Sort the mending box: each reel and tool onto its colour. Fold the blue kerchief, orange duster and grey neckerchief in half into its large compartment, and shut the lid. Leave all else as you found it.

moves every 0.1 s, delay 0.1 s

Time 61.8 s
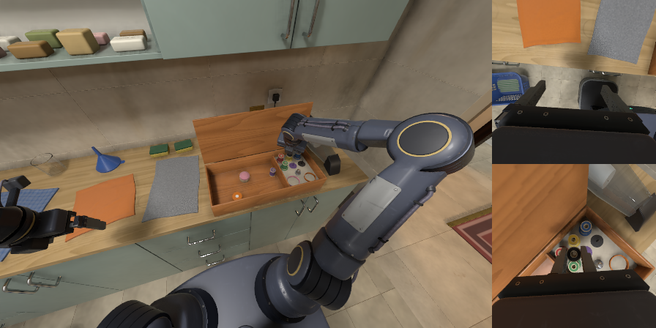C549 R557633387521588542589500454025e582549302 L392612289493597525596500528110e416548199 E484549

R537502498500515500500e503500497
R523509498500509500500e503503502
R511515499500504499500e503505506
R504515499
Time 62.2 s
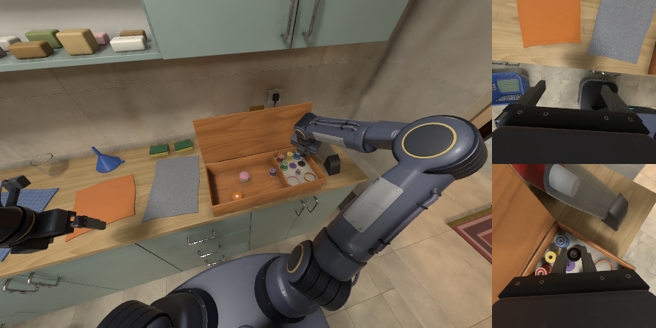C549 R572635386529589536578500438025e583549301 L392612289493597525596500528110e416548199 E484549

R501512499
R499506499
R499501499
hold
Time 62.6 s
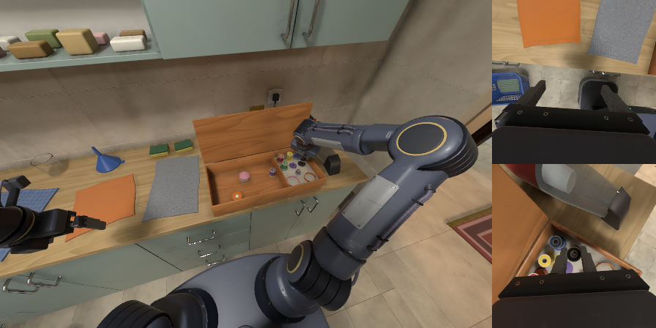C549 R573641386530588536577500437025e584551303 L392612289493597525596500528110e416548199 E484549

hold
R500504499
R500509499
R500511499
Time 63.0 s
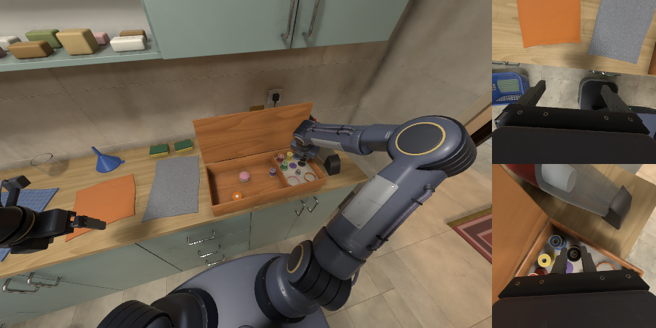C549 R573642386530588536577500437025e584551303 L392612289493597525596500528110e416548199 E484549

R501511499
R500511499
R500509499
R500505499
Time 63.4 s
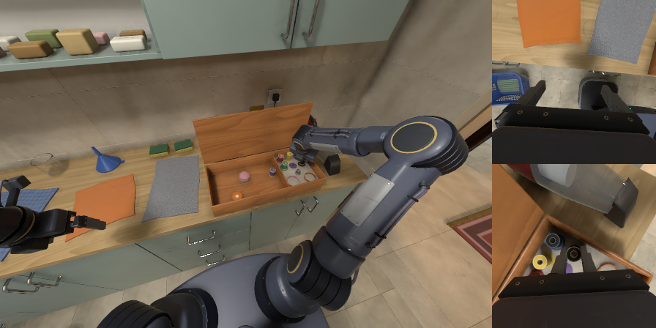C549 R573647386530588536577500437025e584552306 L392612289493597525596500528110e416548199 E484549

hold
R500500499500500501500
hold
hold
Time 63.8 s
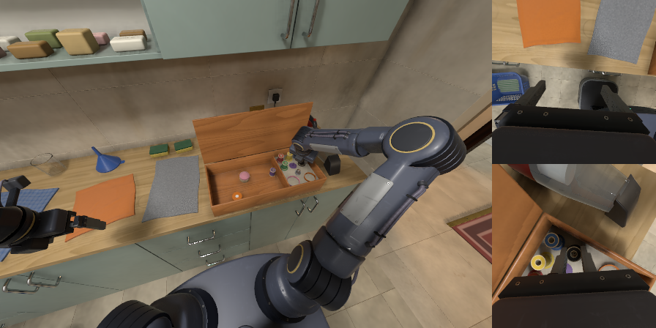C549 R573648386529589536577500437025e585553306 L392612289493597525596500528110e416548199 E484549

R500499499500500500510
R500499499500500500508
hold
hold
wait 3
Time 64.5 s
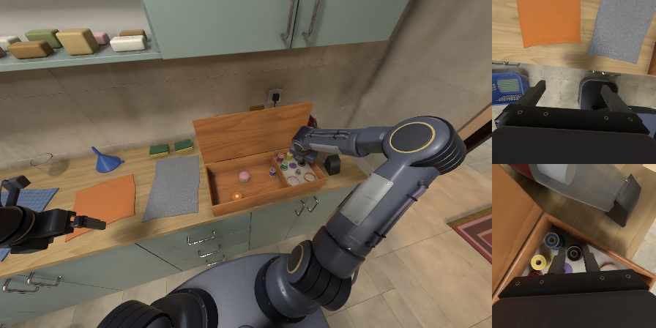C549 R573648386529589536577500437033e585553306 L392612289493597525596500528110e416548199 E484549

hold
R500492499
R500484499
R499476499
R498472499
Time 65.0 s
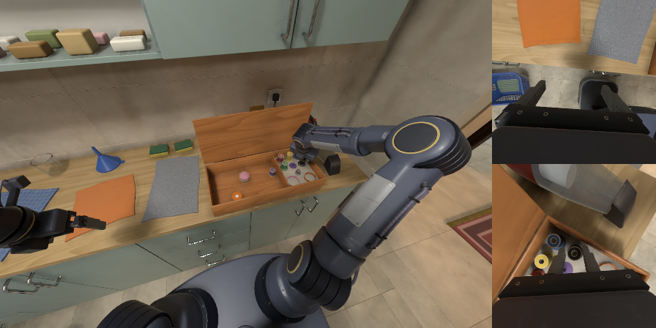C549 R573644386529589536577500437033e584552305 L392612289493597525596500528110e416548199 E484549

R491477497498504503500
R482485494496509506503
R475494492495512508500e499504508
R471498490494514509504
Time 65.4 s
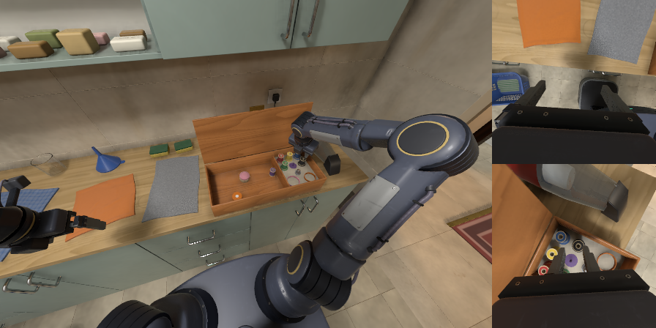C549 R567635385527591530572502430034e582549302 L392612289493597525596500528110e416548199 E484549

R471500490493514510500
R470500491493514510500
R471501491494514509500
R470500491494514510503
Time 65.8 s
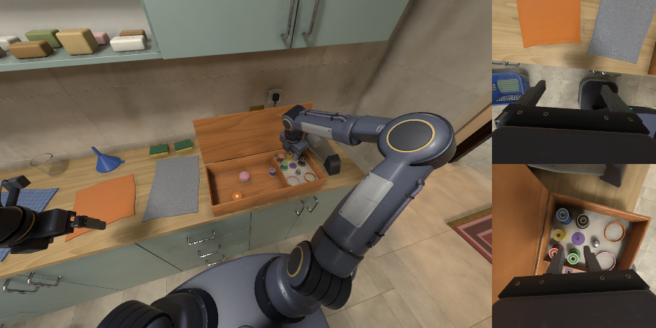C549 R555635381518597516555504416037e581551307 L392612289493597525596500528110e416548199 E484549

R470500490494514510500
R470500490494513510500
R472504491494513510500e499509512
R476510493494512509500
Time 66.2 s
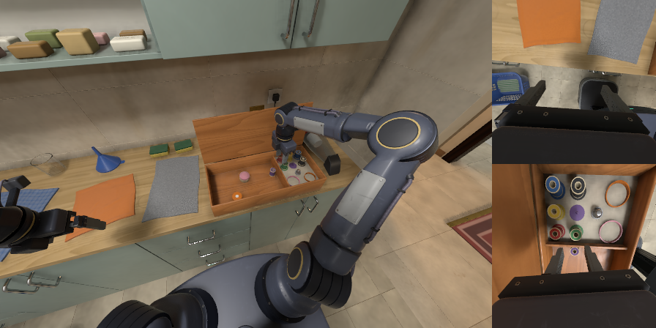C549 R541636377506600505536502407040e579553312 L392612289493597525596500528110e416548199 E484549

R484521495496508506500
R492529497499503502503
R498530498
R500525499
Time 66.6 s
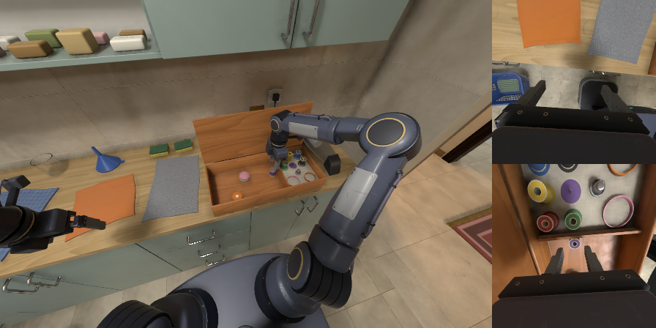C549 R535646376500600500527500404040e579557317 L392612289493597525596500528110e416548199 E484549

R501521499
R501519499
R501515499e503508507
R500512499
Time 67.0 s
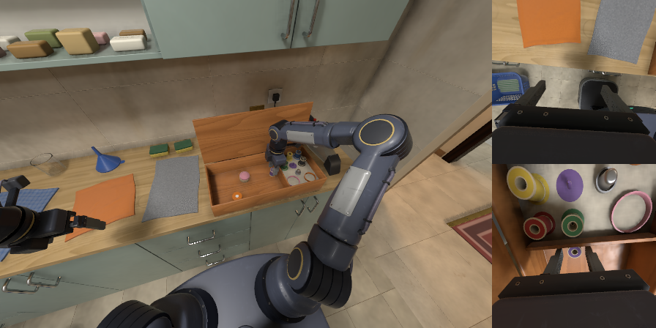C549 R536655376500600500527500404043e579561320 L392612288493597525596500528110e416548199 E484549

R500506499
hold
hold
R500499499500500500496
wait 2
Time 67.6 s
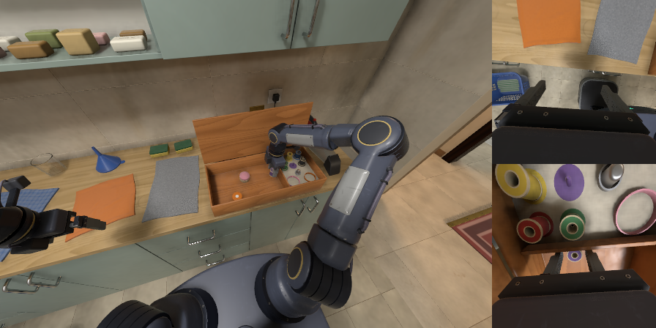C549 R535658376500600500527500404043e580563322 L392612288493597525596500528110e416548199 E484549

hold
R501500499500500500496
hold
R501499500500500500496
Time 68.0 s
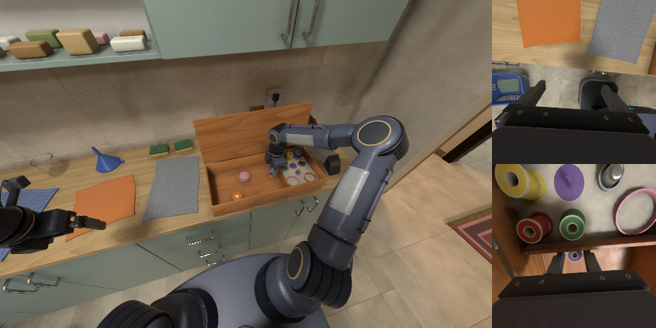C549 R535658376500600500527500404035e580563322 L392612288493597525596500528110e416548199 E484549

R500499500
R500499499500500500496
hold
R500499499500500500496
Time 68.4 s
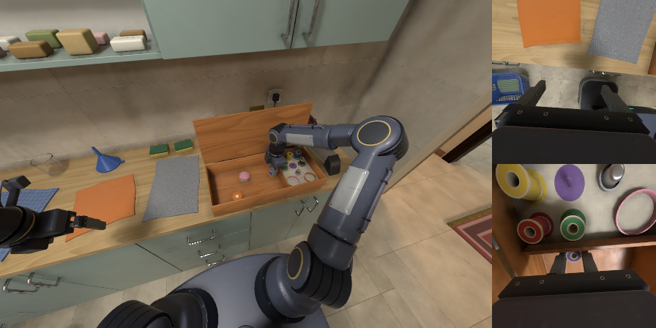C549 R535658376500600500527500404027e580563322 L392612288493597525596500528110e416548199 E484549

hold
hold
R501500499501500500496
hold
R501500499500500500500
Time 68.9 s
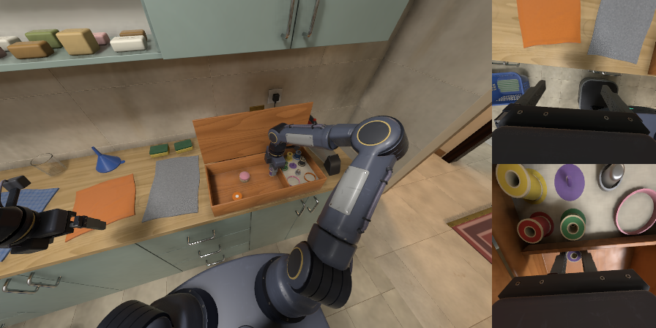C549 R535658376500600500527500404026e580563322 L392612288493597525596500528110e416548199 E484549

hold
R500499499
R500494499
R500487499
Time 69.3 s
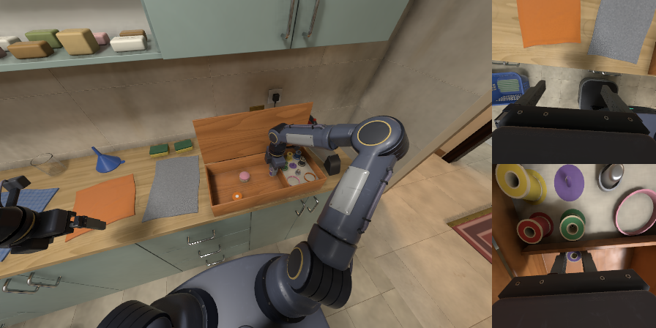C549 R535658376500600500527500404026e580563322 L392612289493597525596500528110e416548199 E484549

R500477499
R500471499
R501463500
R502459500e501489486
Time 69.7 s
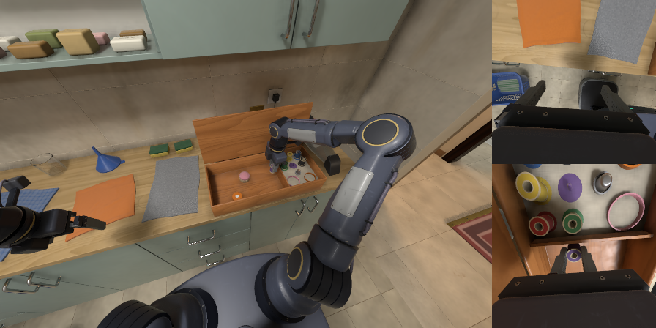C549 R535649376500600500527500404026e579559319 L392612288493597525596500528110e416548199 E484549

R511463502
R522474505
R534486508
R543495510
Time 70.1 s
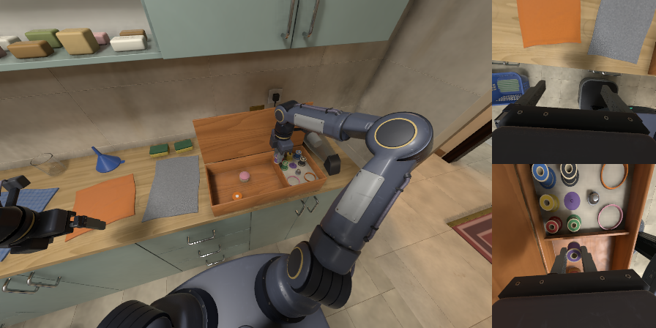C549 R540634377500600500527500404026e580555313 L392612289493597525596500528110e416548199 E484549

R544501510
R538504509e512506499
R525511506
R512517502
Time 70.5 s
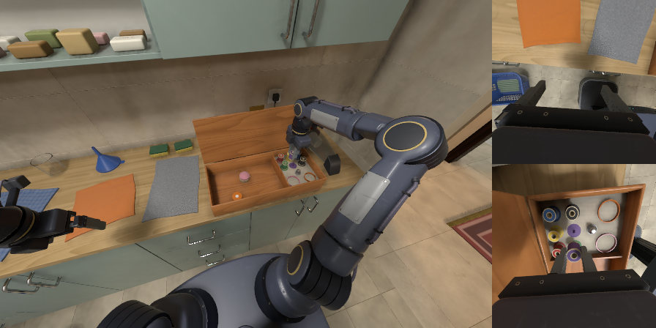C549 R557634381500600500527500404026e585556311 L392612289493597525596500528110e416548199 E484549

R504516500
R501511499
R500506499
hold
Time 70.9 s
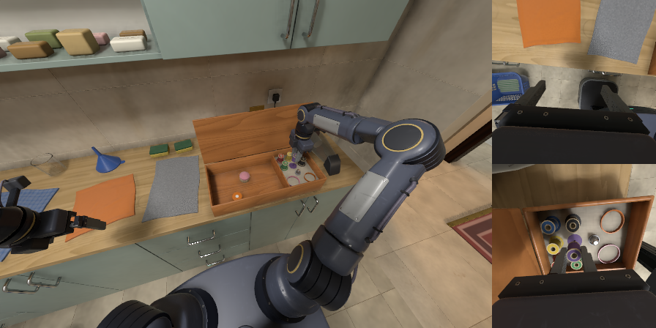C549 R561641382500600500527500404026e586558312 L392612288493597524596500528110e416548199 E484549

hold
hold
R500504498
R500509498
R500512498
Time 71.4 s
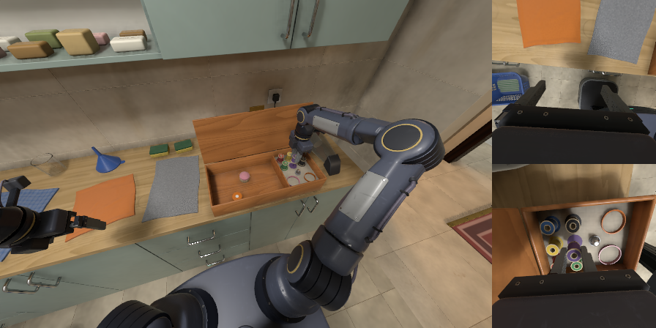C549 R561642382500600500527500404026e586559312 L392612289493597525596500528110e416548199 E484549

R500511499
R500510498
R500509498
R500505499
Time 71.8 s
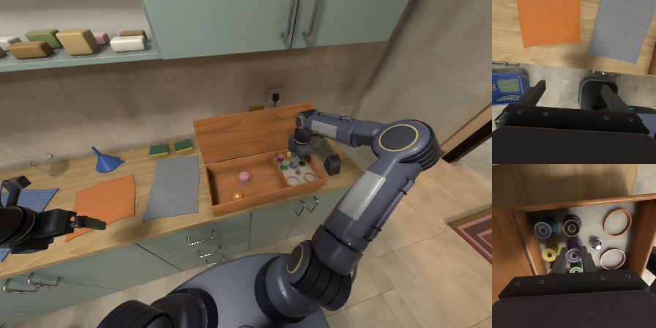C549 R560647382500600500527500404026e587560314 L392612289493597525596500528110e416548199 E484549

R500501499
hold
R500499499
R500499499500499500510
hold
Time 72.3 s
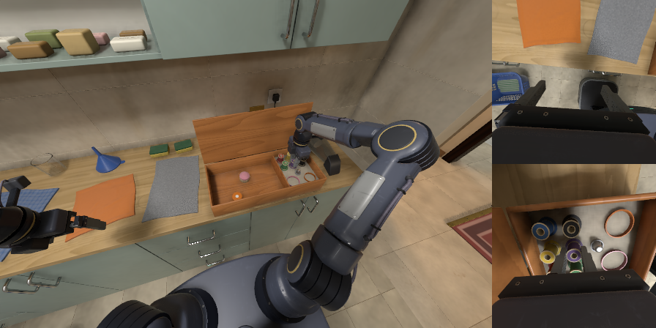C549 R560649382500600500527500404026e587560314 L392612289493597525596500528110e416548199 E484549

hold
hold
hold
hold
R500493499
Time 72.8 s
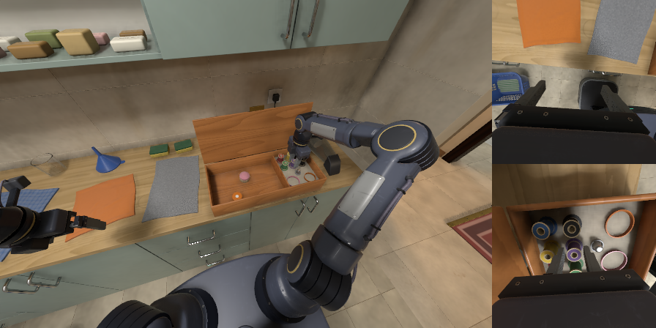C549 R560649382500600500528500404036e587560314 L392612289493597525596500528110e416548199 E484549

R500485499
R500476499e500494493
R498472498500500500503e499493491
R493476495500495500500
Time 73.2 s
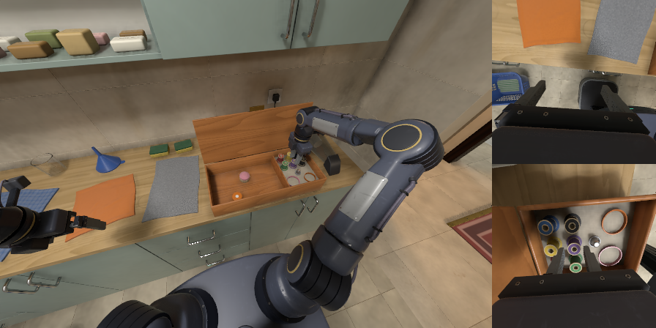C549 R560642382500600500528500404036e587559313 L392612288493597525596500528110e416548199 E484549

R486485491500489500506
R483493488500485500500
R480497487500483500504
R478499486500482500500
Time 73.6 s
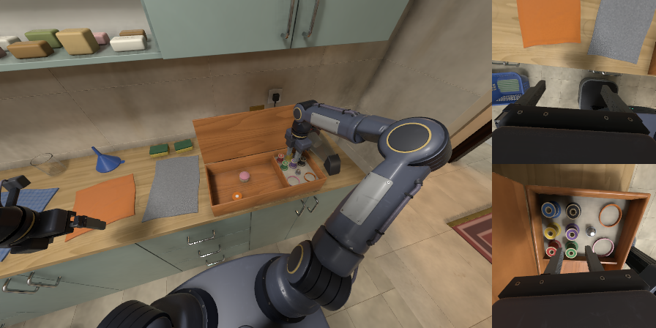C549 R554636378500600500544500410046e585556310 L392612289493597525596500528110e416548199 E484549

R478499486500482500504
R479499487500482500500
R479499487500482500503
R479500487500482500500e500501502
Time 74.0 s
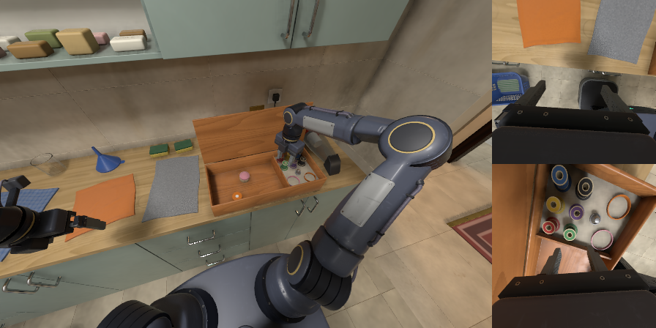C549 R545636373500600500566500425053e584554309 L392612289493597525596500528110e416548199 E484549

R478500487500482501503
R477500490500483501500
R474499493500483500500
R473500496500483500500
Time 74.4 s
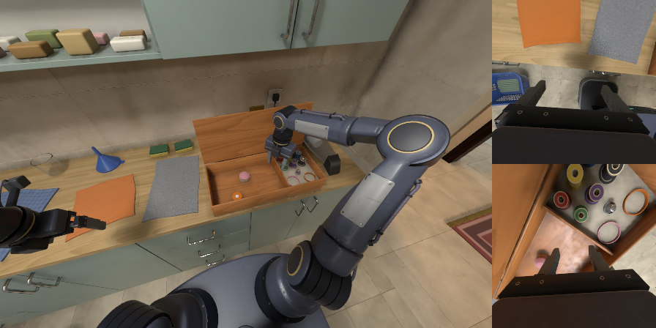C549 R535636369500600500584500445056e583554310 L392612289493597525596500528110e416548199 E484549

R472500497500482500505
R472500499500482500500
R472500499500482500500e491511518
R471501499500482500500
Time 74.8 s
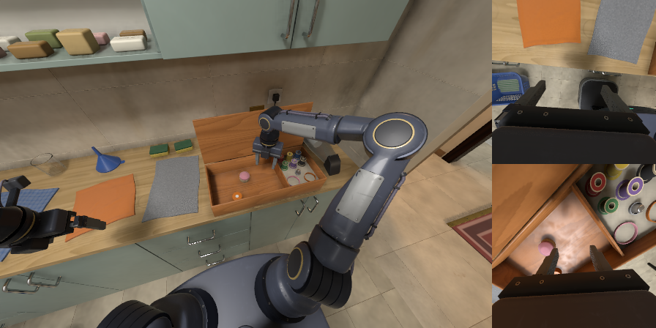C549 R523636368500600500595500469061e579557316 L392612289493597525596500528110e416548199 E484549

R471501499500482500505
R472500500500483500500
R473501499500483500500
R473505499500482501500
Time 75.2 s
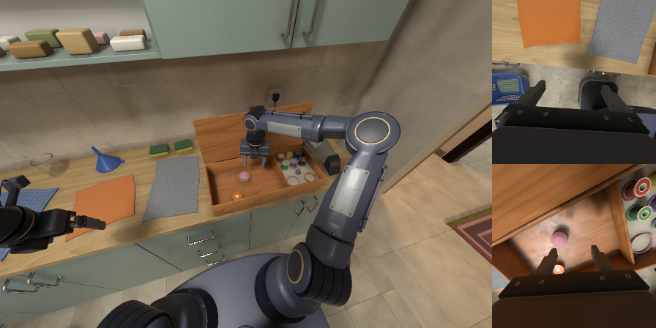C549 R510637368501600500600499495066e574561324 L392612288493597525596500528110e416548199 E484549

R477510500501484501500
R485520501501491500500e492515516
R493529502500497500503
R498530502
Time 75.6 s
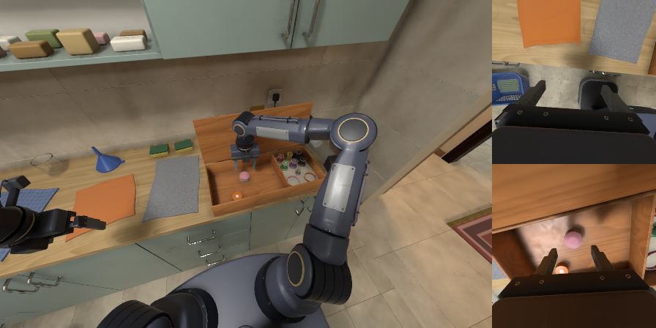C549 R502644369500600500599500514066e569566330 L392612288493597525596500528110e416548199 E484549

R500525501
R501521500
R501518500
R501515500
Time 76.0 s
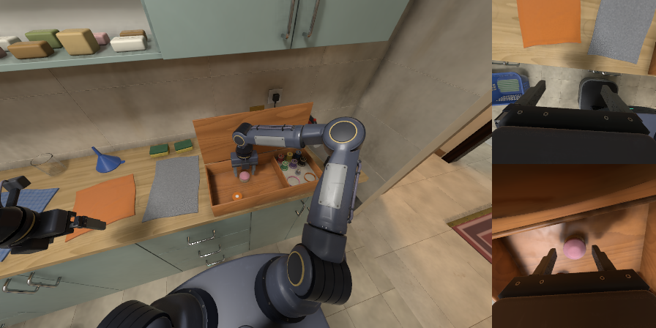C549 R501655369500600500599500514069e567571334 L392613288493597525596500528110e416548199 E484549

R500512499
R500506499
hold
R501500499
